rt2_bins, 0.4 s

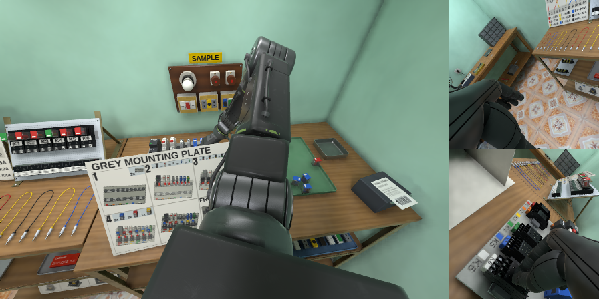R 277 -585 858, 0 0 -100, 93 38 0, 0, tips 12 33 105, 14 41 105, 5 37 58, -8 34 52, -18 34 47. L 506 259 1161, 0 0 -100, -100 0 0, 81, tips 13 10 103, 18 -89 104, 3 -90 105, -11 -90 102, -24 -88 86. Base. Head -75 43. Camera 72 -79 1404, 19 -71 -68, -97 -26 0

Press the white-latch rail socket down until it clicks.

0 128 129 133 128 128 128 255 127 125 129 127 131 129 128 128 129 128 128 129 128 127 128 128 129 128 128 128 128 0 128 128 128 128 128 128 128 128 128 128 128 128 128 128 128 128 128 128 128 128
